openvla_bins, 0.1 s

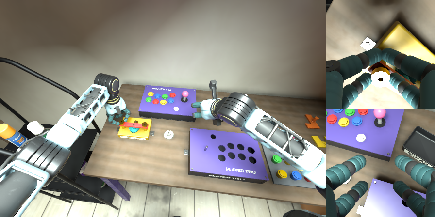R 155 -1 601, -12 -2 99, 98 -14 11, 33, tips 19 -25 131, 19 24 131, -19 24 131, -19 -24 131. L -205 49 735, 0 64 77, 85 -41 34, 0, tips 19 8 127, 19 -6 126, -19 -18 130, -19 18 131. Base. Head -7 50. Camera 682, 0 -64 -77

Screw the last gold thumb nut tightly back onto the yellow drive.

128 128 128 128 128 128 75 128 128 128 128 128 128 128 128 128 128 128 128 131 128 128 128 155 162 0 128 136 133 128 116 135 128 115 135 128 141 136 128 128 128 128 128
